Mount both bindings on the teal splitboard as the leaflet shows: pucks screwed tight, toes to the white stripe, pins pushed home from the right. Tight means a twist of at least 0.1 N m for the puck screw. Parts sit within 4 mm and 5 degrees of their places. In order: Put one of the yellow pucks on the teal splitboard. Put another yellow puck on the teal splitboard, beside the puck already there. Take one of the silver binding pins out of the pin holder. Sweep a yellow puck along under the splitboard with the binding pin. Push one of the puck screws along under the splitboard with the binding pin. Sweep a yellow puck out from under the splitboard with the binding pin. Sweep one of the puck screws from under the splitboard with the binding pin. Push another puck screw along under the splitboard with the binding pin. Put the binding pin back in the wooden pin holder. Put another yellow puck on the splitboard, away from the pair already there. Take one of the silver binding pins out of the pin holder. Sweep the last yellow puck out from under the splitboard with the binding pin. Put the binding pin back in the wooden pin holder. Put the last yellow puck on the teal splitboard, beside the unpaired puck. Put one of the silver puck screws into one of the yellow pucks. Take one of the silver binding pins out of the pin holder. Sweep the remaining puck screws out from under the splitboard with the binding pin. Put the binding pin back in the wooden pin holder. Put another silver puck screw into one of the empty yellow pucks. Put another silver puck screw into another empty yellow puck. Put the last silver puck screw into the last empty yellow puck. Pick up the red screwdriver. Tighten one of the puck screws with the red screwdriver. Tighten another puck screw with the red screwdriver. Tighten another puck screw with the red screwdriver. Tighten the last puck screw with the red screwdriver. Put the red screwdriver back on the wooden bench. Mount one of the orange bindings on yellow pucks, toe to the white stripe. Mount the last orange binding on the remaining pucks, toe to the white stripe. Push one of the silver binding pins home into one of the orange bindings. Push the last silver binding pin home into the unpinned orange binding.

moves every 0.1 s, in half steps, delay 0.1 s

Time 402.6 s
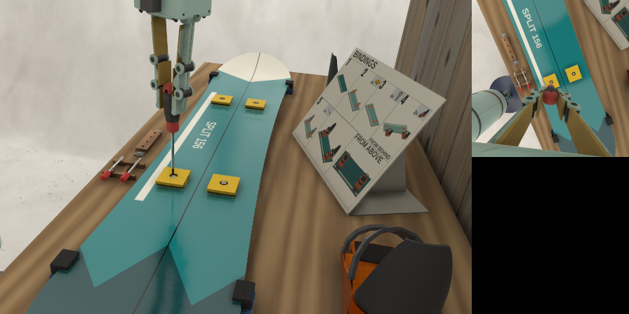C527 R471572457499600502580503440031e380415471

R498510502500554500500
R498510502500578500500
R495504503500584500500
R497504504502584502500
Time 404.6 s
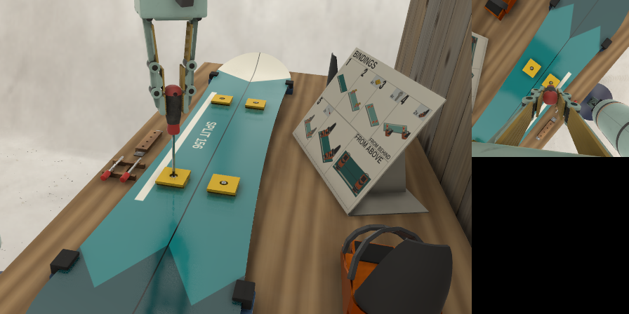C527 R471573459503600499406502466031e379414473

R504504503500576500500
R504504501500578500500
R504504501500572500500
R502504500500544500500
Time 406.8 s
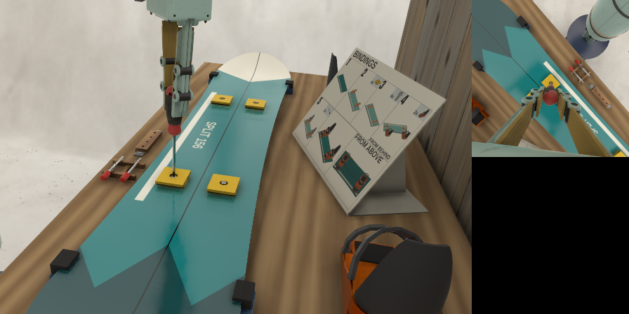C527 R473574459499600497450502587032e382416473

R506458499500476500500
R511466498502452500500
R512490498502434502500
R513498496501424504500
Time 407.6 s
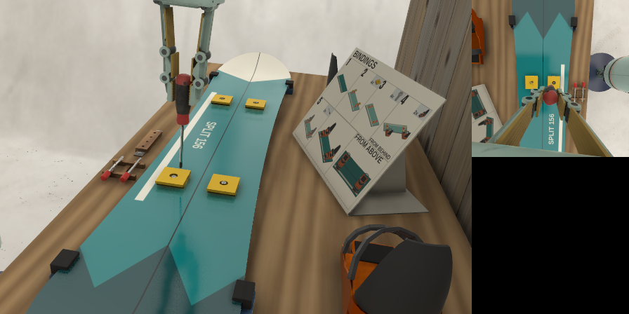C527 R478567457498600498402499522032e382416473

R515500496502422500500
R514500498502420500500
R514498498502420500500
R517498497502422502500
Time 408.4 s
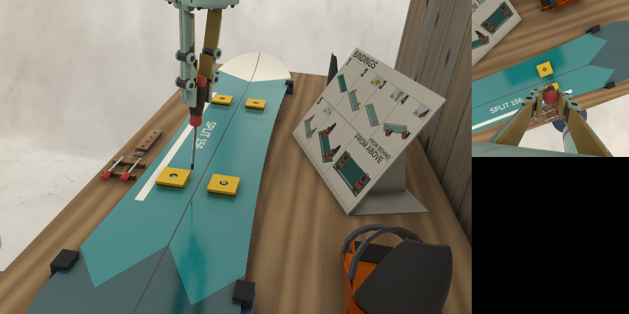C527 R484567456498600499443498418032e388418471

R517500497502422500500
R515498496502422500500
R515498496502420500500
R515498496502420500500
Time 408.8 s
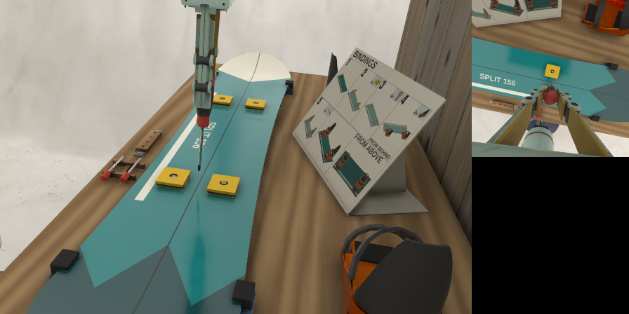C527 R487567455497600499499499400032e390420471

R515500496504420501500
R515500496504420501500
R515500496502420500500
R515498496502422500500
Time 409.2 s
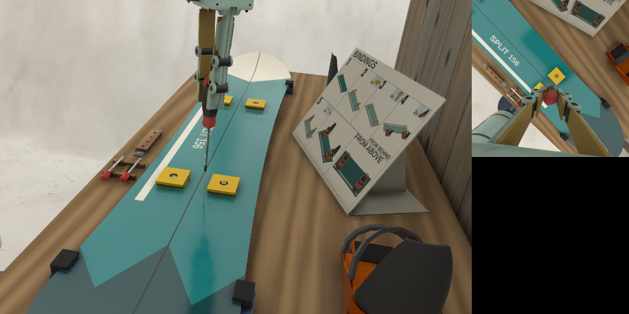C527 R491567454497600500556502417032e393421470

R515498496502422498500
R515500496504420499500
R515500496504420499500
R517500497502420500500
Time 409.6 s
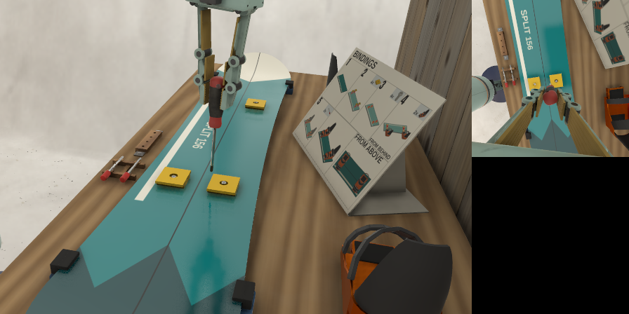C527 R494566454497600501593503463032e395422469

R517498497502418500500
R515500496502418498500
R515498496504420499500
R515500496504422499500
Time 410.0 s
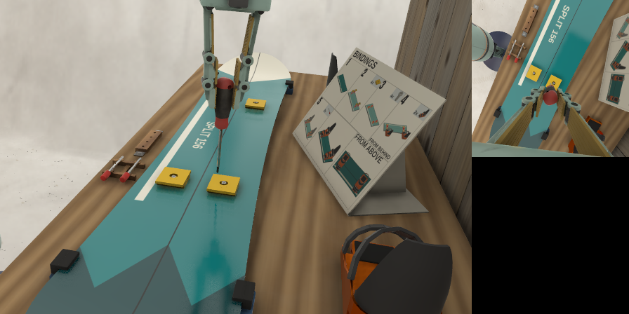C527 R497566453497600501597503522032e398424469

R515506496502424498500
R512512498502434498500
R506512499502462498500
R502512498
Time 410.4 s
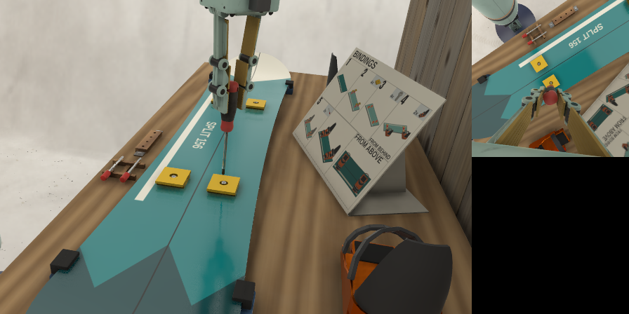C527 R500568452497600501574502567032e401425468

R500506500500498500500
R500502500
hold
hold
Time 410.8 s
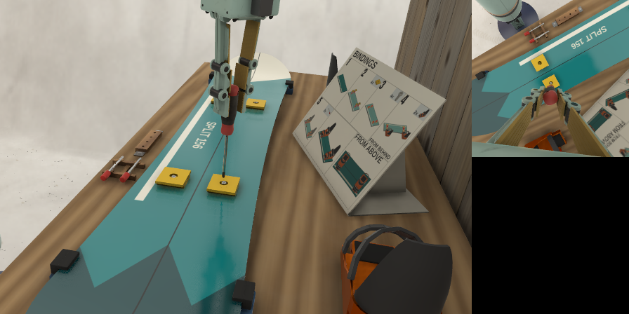C527 R500569452496600501572502569032e402426468

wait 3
R502514500
R504528501500504500500
R502524498500534500500
R496508497500568500500
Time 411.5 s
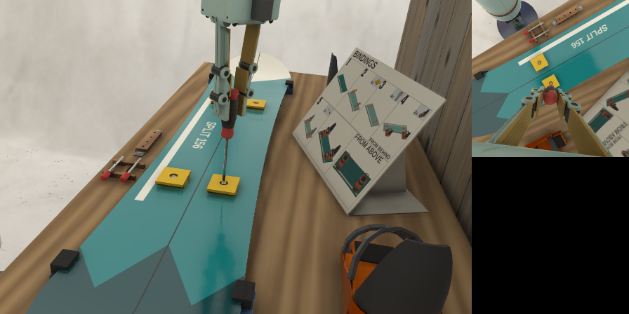C527 R501572452496600501573502568032e404427468

R494506497500584498500
R494506499500586500500
R496506501500586500500
R496506501500586502500
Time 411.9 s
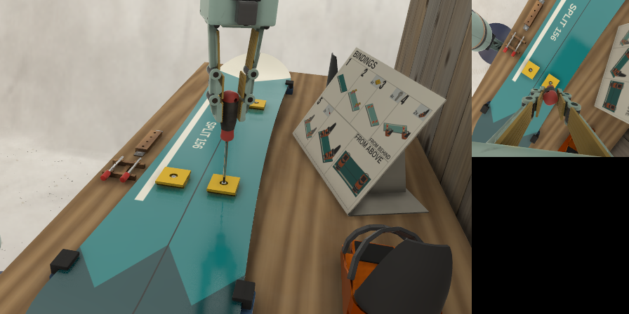C527 R500572452499600503598501519032e402426467

R496506501502584500500
R496506501502584500500
R495506503502584500500
R497506504502582500500
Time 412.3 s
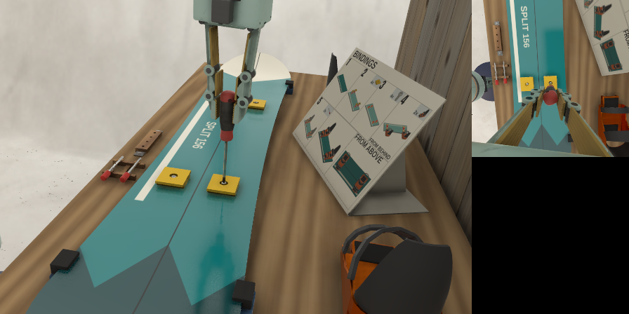C527 R499573452501600504587501451032e399425467

R497506504502580500500
R497506506502580500500
R499506506502580500500
R499506506502578500500
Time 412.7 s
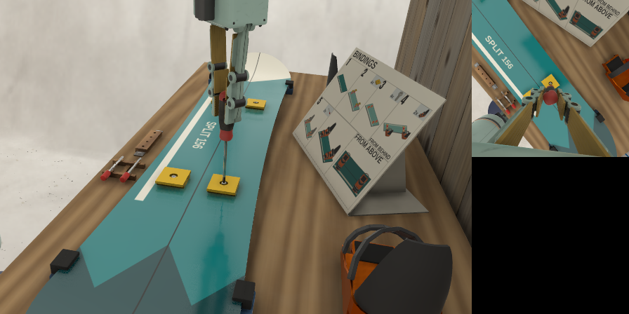C527 R498573452503600503551501414032e398424467

R499506506502578500500
R499504506502578500500
R499504504502578500500
R501504504504578501500
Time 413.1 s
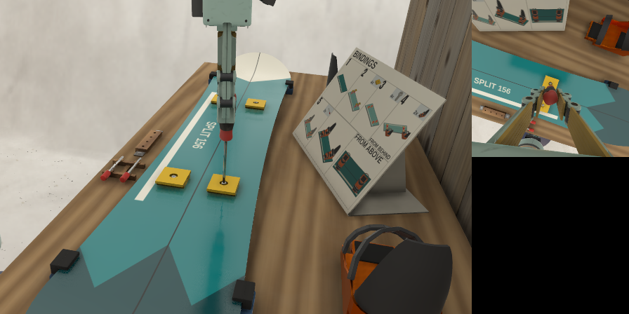C527 R498573453505600500495500400032e397423469

R501504504504578501500
R501504506502578500500
R501504506502576498500
R501504504504578499500
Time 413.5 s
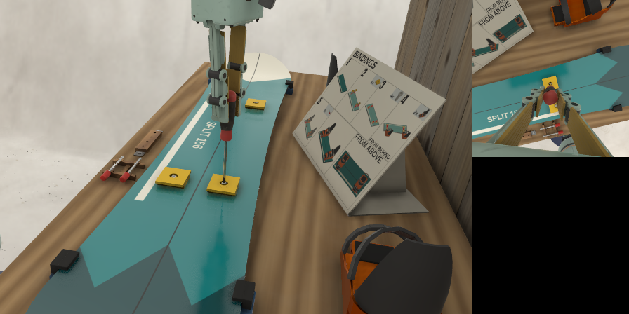C527 R498573454504600497441500419032e398423470

R504504503504578499500
R504504503504578499500
R504504503504578499500
R504504503502580498500
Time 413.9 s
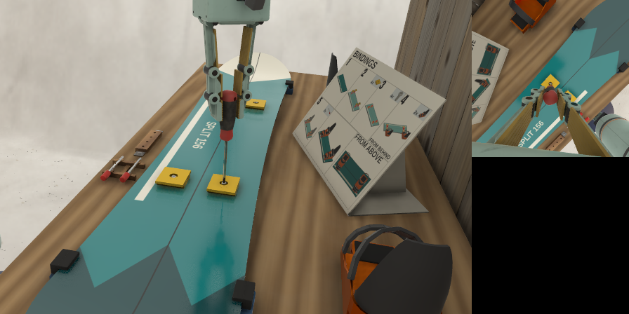C527 R499573454502600496407501464032e399424471

R506504501503580496500
R506504501503580496500
R506504499503580496500
R506504499501580496500
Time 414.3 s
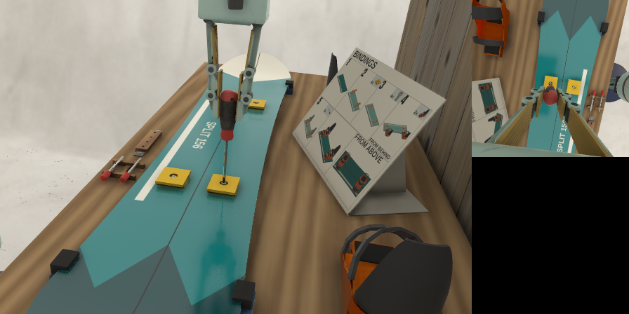C527 R500573455500600495402501522032e401425471

R504504499501582496500
R505504497501584496500
R503504496500574498500
R502504498498542498500
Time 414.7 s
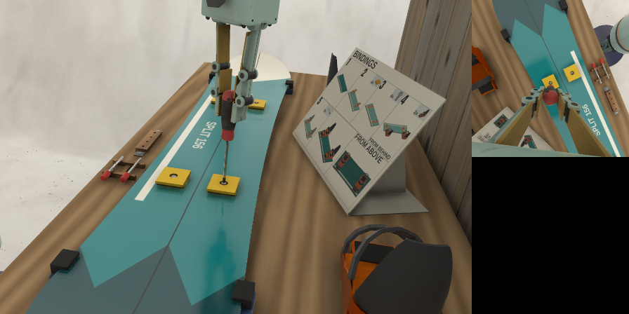C527 R500573454498600497433501574032e403426470

hold
hold
R500504498500500498500
hold
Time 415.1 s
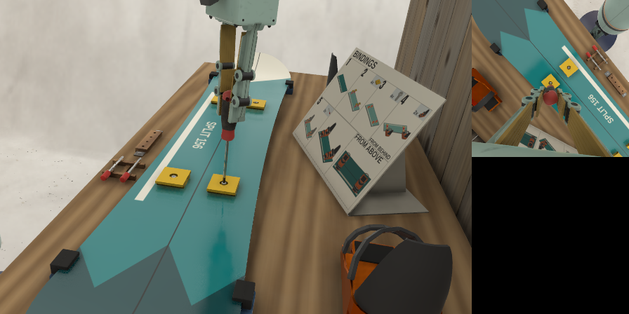C527 R501573454497600497447501585032e403427470

hold
R500494500500486500500
R500484500500468500500
R500484502500446498500
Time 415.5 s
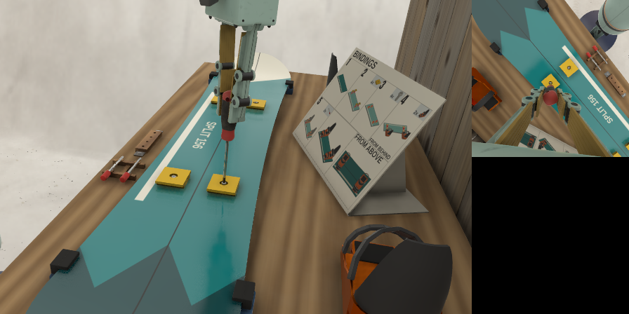C527 R501573454497600497445501583032e403426470

R497492504500428498500
R495500503500420500500
R496500501500418502500
R496500499500418502500
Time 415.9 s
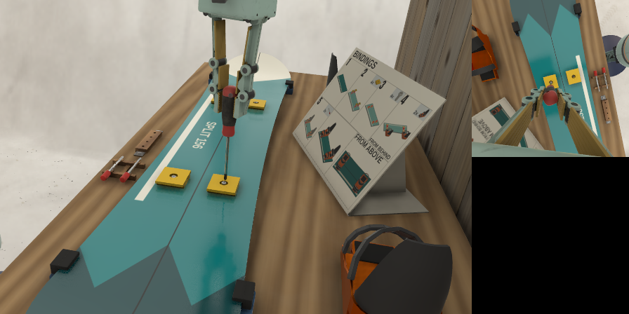C527 R500571455500600497412502547032e400425471

R496500499500420500500
R496498499500422500500
R496498499500422500500
R496500499500422500500
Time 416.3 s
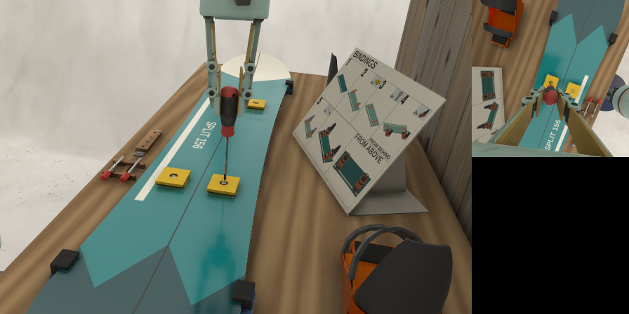C527 R499571455502600497401501489032e399424471

R496500499500422500500
R496500499500420500500
R496500497500420500500
R497500495500422500500
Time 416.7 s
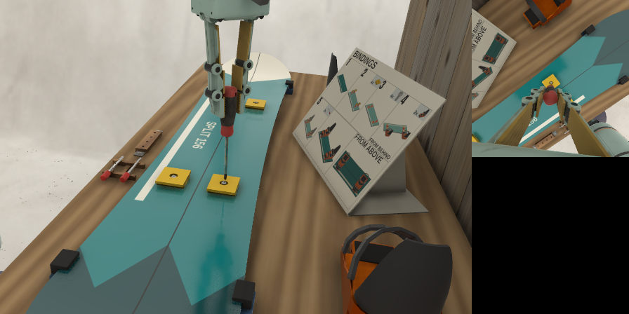C527 R499571455503600498423501436032e397423470

R499498496500422500500
R498498498500422500500
R499500496498420500500
R499500496498420500500
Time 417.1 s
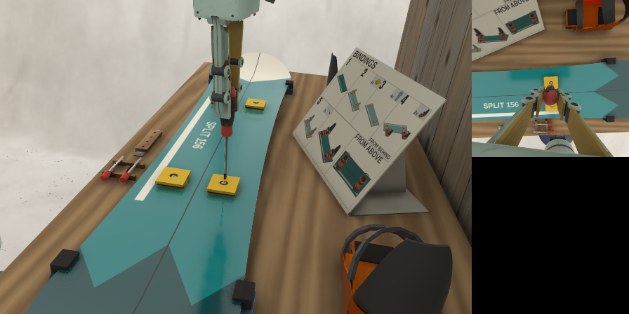C527 R498571454504600500472501404032e396423469

R501500496500422500500
R501500494500422500500
R503500494500420500500
R503500496500422500500
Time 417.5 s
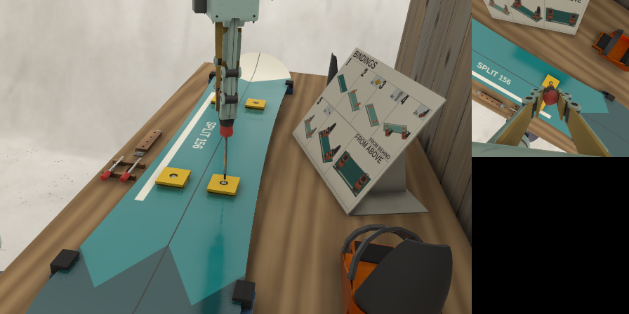C527 R498571453503600502537501407032e397423468

R502500498500422500500
R502500498498420500500
R502498498498420500500
R504498499500420500500
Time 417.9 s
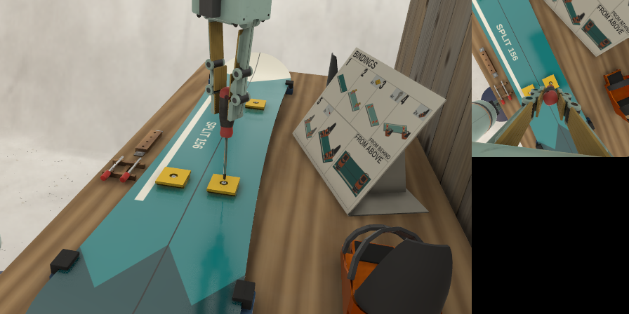C527 R499571452502600503578501438032e398424467

R504500499500418500500
R504500499500416500500
R504500499500416500500
R504500501500416500500
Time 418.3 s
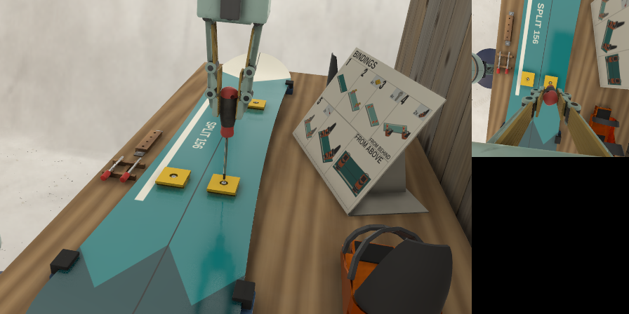C527 R499571452500600504600501494032e400425467

R506500503500416500500
R504500503500418500500
R502508500500444500500
R500518500
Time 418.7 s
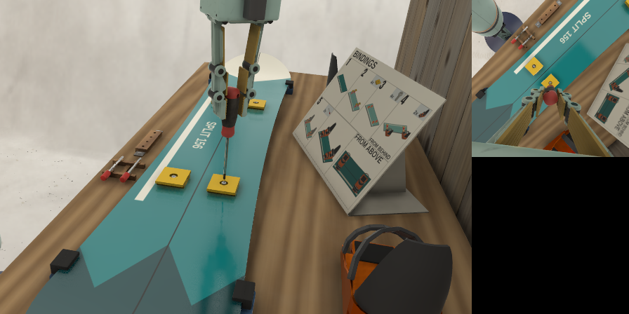C527 R500571452497600503584501554032e402426467

R500516500500524498500
R496506497500562498500
R496504497500582500500
R496504499500586500500
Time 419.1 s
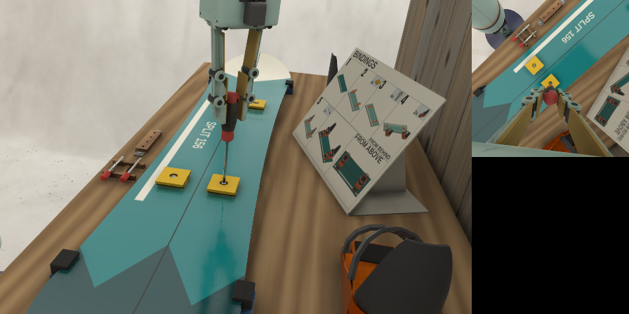C527 R500573452498600503590500544032e403426467

R496504501500586500500
R496504501500584500500
R498504502502584500500
R498504502502584500500
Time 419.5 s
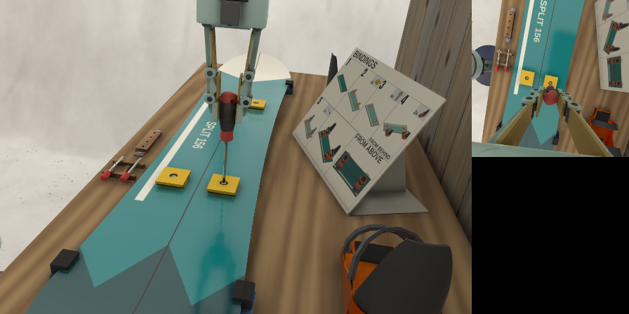C527 R499573452501600503599500483032e400425467

R496504501502584500500
R498504502502582500500
R497504504502582500500
R497504506500582500500
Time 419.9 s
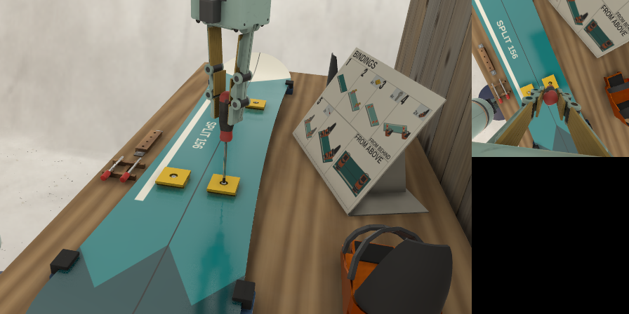C527 R498573452503600503565501424032e398424467

R497502506500580500500
R499502504502578500500
R500502502504578501500
R499502504502578500500
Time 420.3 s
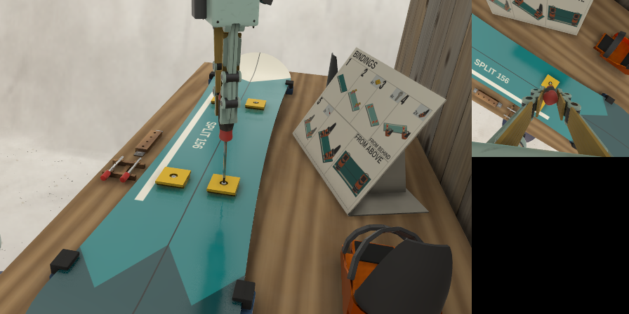C527 R498573453504600501520500402032e397423468

R501502504502578500500
R501502504502578500500
R501502504504578501500
R501502504502578498500
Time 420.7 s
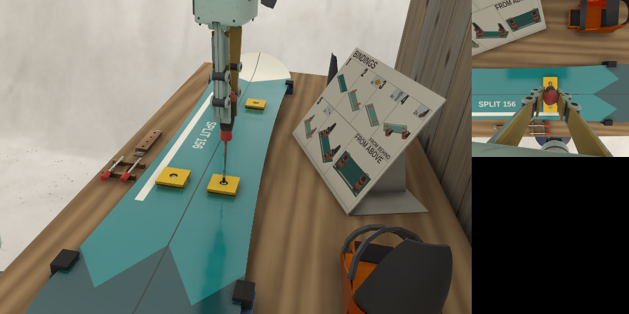C527 R498573454504600498463500407032e397423470

R503502505502578498500
R503502505502578498500
R506502503504576499500
R504502503504576499500
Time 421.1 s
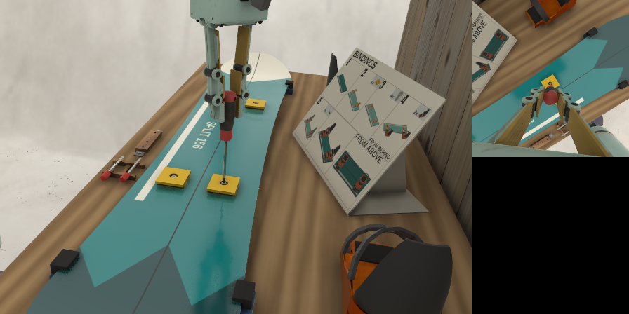C527 R498573454503600496418500443032e398424471

R504502501502578498500
R504502501503580496500
R504502501503580496500
R506502499502580498500
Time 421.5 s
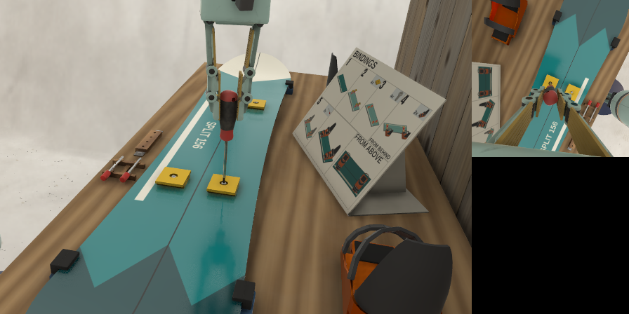C527 R499573455500600496400501505032e401425471

R506502499500582498500
R504502499500582498500
R505502497501582496500
R505502497500582498500
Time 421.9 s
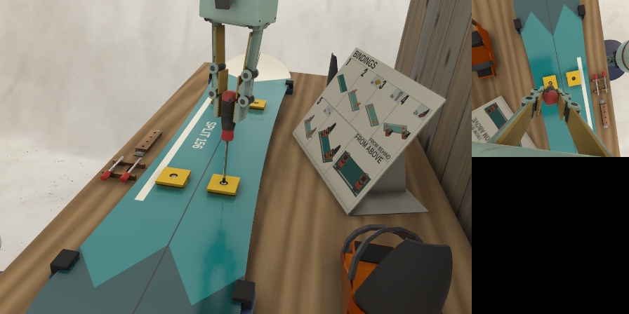C527 R500573455498600496417500555032e403426471

R505502497500576498500
R502502498498548498500
R500502498498518498500
hold
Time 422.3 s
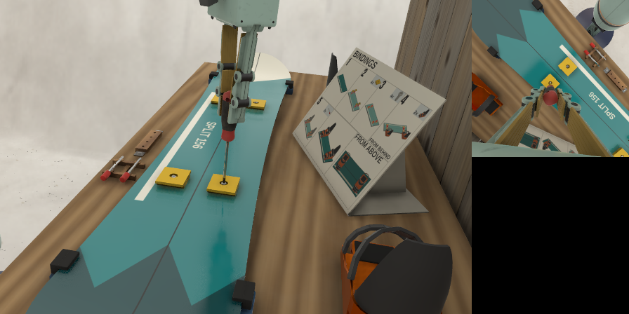C527 R501573454497600498454501589032e404427470

R500502498500500498500
hold
hold
R502492502498484500500
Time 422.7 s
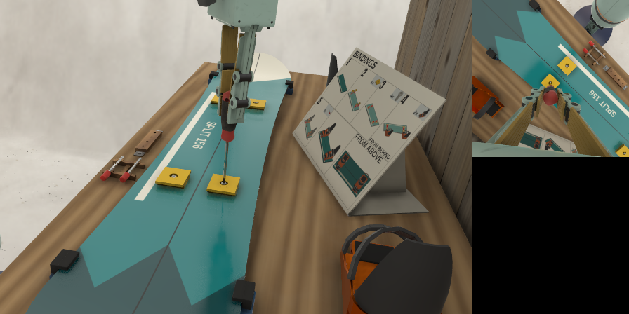C527 R501573454497600498456500590032e403427469

R500484502500466500500
R498484502500444498500
R498494502500426498500
R497500504500418500500
